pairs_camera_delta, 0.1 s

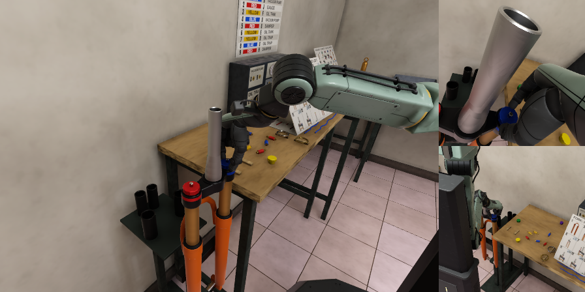R 22 35 600, -16 89 42, -44 -44 78, 18, tips 19 31 148, 20 81 150, 8 54 76, -14 52 68. Base. Camera 622, 3 -88 -48

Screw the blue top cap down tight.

position x=-1 y=+0 z=+0 rotation rx=-0.7 ry=+13.4 rz=+6.8 grip=-15 thumb thumb_x=+3 thumb_y=+19 thumb_z=-5 index index_x=+3 index_y=-19 index_z=-5 middle middle_x=+0 middle_y=+0 middle_z=+1 ring ring_x=+0 ring_y=+0 ring_z=+0
